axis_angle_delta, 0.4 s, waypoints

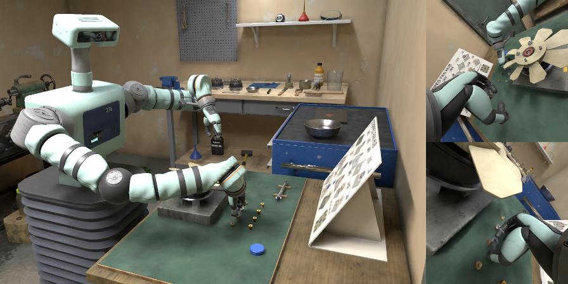R 582 -19 29, 0 -1 -100, 1 100 -1, 5, tips 15 26 90, 15 50 91, 6 37 57. L 432 173 193, 0 -1 -100, -82 58 0, 14, tips 14 -21 91, 14 -58 91, 5 -37 62. Base. Camera 885 -912 583, -37 87 -32, 93 37 -4

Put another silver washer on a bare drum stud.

right position: -1.2 0.5 9.2; rotation: 0.08 -0.14 -0.99 2.0; gripper: 0.3; thumb: 0.0 0.1 0.0; index: 0.0 -0.3 -0.1; middle: 0.0 0.0 0.0
left position: 0.0 0.0 0.0; gripper: 1.5; thumb: 0.0 0.0 0.0; index: 0.0 0.0 0.0; middle: 0.0 0.0 0.0
base: 0.0 0.0 0.0
